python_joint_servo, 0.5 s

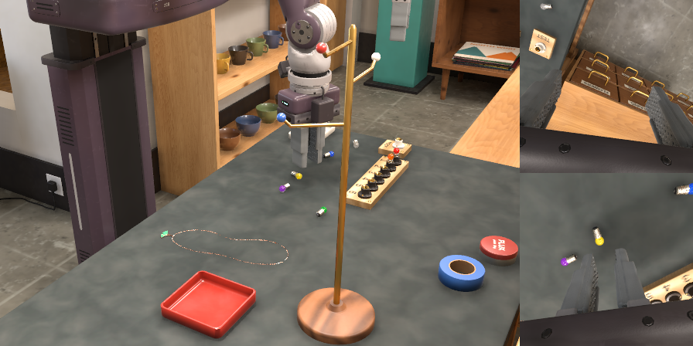R joints -2 51 25 79 0 25 27, 495 -172 47, 0 0 -100, 42 91 0, 22. L joints -5 40 12 82 1 46 20, 528 150 202, 0 -1 -100, -28 96 -1, 94. Torso joints 775. Camera 945 -1073 526, -46 76 -45, 86 51 -1
right.servo_j([-0.041, 0.896, 0.431, 1.373, -0.003, 0.438, 0.474])
right.gripper.move(0.022)
left.servo_j([-0.079, 0.694, 0.216, 1.431, 0.014, 0.797, 0.349])
left.gripper.move(0.094)
torso.move(0.775)

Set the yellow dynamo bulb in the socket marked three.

right.servo_j([-0.031, 0.935, 0.445, 1.356, 0.004, 0.407, 0.351])
